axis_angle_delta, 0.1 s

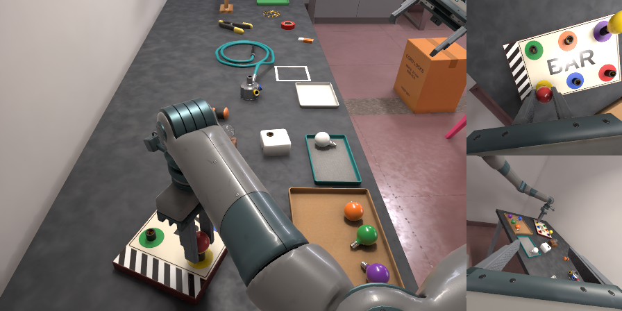R 603 -105 253, 0 97 -26, 91 11 41, 128. L 520 625 59, 0 0 -100, 36 -93 0, 38. Camera 151 827 603, 62 -47 -63, -61 -79 -1

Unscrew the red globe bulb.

right position: 0.0 0.0 0.0; rotation: 0.51 -0.82 -0.28 0.1
left position: 0.0 0.0 -0.2; rotation: -0.01 0.01 1.00 5.6; gripper: 3.2
